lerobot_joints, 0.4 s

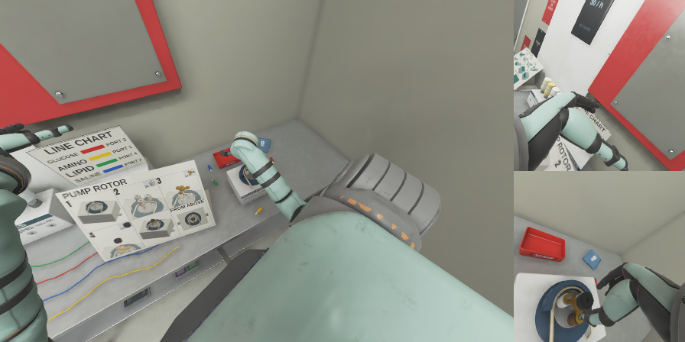R joints 8 11 6 114 23 -126 94, 400 -377 183, 0 0 -100, 48 -87 0, 27, tips 12 12 104, 13 67 106, 5 37 62. L joints 43 14 -20 125 32 -104 147, 507 47 522, 62 -75 -21, -76 -65 8, 81, tips 13 10 103, 18 -89 104, 3 -89 105. Torso joints 448. Base. Head -45 52. Camera 46 -54 724, 44 -44 -79, -71 -71 0
{"right_j1.pos": 8.1, "right_j2.pos": 10.9, "right_j3.pos": 5.8, "right_j4.pos": 114.0, "right_j5.pos": 23.5, "right_j6.pos": -126.2, "right_j7.pos": 94.4, "right_grip.pos": 33, "right_thumb_x.pos": 12.4, "right_thumb_y.pos": 12.4, "right_thumb_z.pos": 104.3, "right_index_x.pos": 12.6, "right_index_y.pos": 66.6, "right_index_z.pos": 105.6, "right_middle_x.pos": 5.3, "right_middle_y.pos": 36.6, "right_middle_z.pos": 62.2, "left_j1.pos": 43.1, "left_j2.pos": 13.9, "left_j3.pos": -20.5, "left_j4.pos": 125.3, "left_j5.pos": 32.2, "left_j6.pos": -103.6, "left_j7.pos": 147.2, "left_grip.pos": 100, "left_thumb_x.pos": 12.7, "left_thumb_y.pos": 10.3, "left_thumb_z.pos": 103.3, "left_index_x.pos": 17.8, "left_index_y.pos": -89.0, "left_index_z.pos": 104.3, "left_middle_x.pos": 3.4, "left_middle_y.pos": -89.5, "left_middle_z.pos": 105.3, "t1.pos": 447.9, "forward.pos": 0.0, "left.pos": 0.0, "turn_left.pos": 0.0, "pan.pos": -44.9, "tilt.pos": 51.7}

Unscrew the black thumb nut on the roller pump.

{"right_j1.pos": 6.1, "right_j2.pos": 13.4, "right_j3.pos": 3.4, "right_j4.pos": 111.0, "right_j5.pos": 22.7, "right_j6.pos": -120.6, "right_j7.pos": 95.7, "right_grip.pos": 34, "right_thumb_x.pos": 12.3, "right_thumb_y.pos": 11.6, "right_thumb_z.pos": 104.7, "right_index_x.pos": 12.6, "right_index_y.pos": 66.4, "right_index_z.pos": 105.4, "right_middle_x.pos": 5.4, "right_middle_y.pos": 36.7, "right_middle_z.pos": 62.0, "left_j1.pos": 43.1, "left_j2.pos": 13.9, "left_j3.pos": -20.5, "left_j4.pos": 125.3, "left_j5.pos": 32.2, "left_j6.pos": -103.6, "left_j7.pos": 147.2, "left_grip.pos": 100, "left_thumb_x.pos": 12.7, "left_thumb_y.pos": 10.2, "left_thumb_z.pos": 103.3, "left_index_x.pos": 17.8, "left_index_y.pos": -89.0, "left_index_z.pos": 104.3, "left_middle_x.pos": 3.4, "left_middle_y.pos": -89.4, "left_middle_z.pos": 105.3, "t1.pos": 447.7, "forward.pos": 0.0, "left.pos": 0.0, "turn_left.pos": 0.0, "pan.pos": -44.8, "tilt.pos": 51.6}
